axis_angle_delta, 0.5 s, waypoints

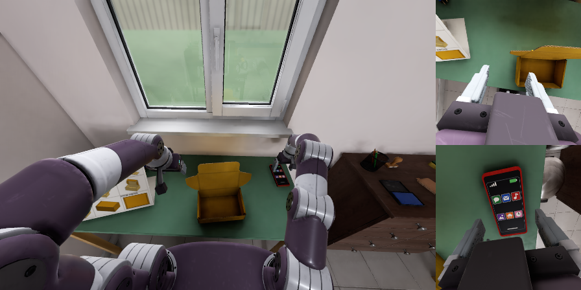R 568 -367 814, 1 0 -100, 9 -100 0, 94. L 353 180 1067, 38 0 -93, 1 -100 0, 68. Base. Camera 25 2 1519, 72 2 -69, 3 -100 0

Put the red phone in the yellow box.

right position: -0.3 0.0 -6.1; rotation: -0.31 -0.13 0.94 0.5; gripper: 9.4
left position: 0.0 0.1 0.0
base: 0.0 0.0 0.0
